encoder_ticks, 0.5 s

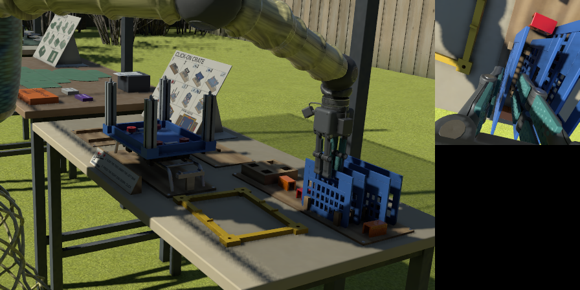R joints 95 57 65 82 -85 -69 -70, 809 -497 133, 0 -1 -100, 100 6 0, 24. Torso joints 714. Base. Camera -112 -1554 562, 48 83 -27, 87 -49 5
3123,2698,2786,2983,1082,1260,1256,24,714,0,0,2048

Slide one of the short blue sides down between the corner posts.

3107,2698,2797,2978,1076,1263,1254,0,720,0,0,2048
